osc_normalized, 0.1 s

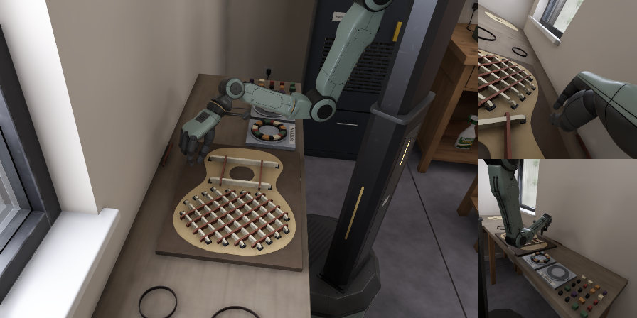R 302 536 87, -3 27 -96, 8 96 26, 3, tips 20 40 149, 21 72 151, 8 52 89, -13 49 80. Base. Camera -423 1206 865, 50 -61 -61, -75 -66 5

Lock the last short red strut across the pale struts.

[0.057, -0.012, 0.001, 0.021, -0.002, -0.111, 0.95, 0.000, 0.000, 0.000, 0.000, 0.000, 0.000, 0.000, 0.000, 0.000, 0.000, 0.000, 0.000, 0.000, 0.000, 0.000]
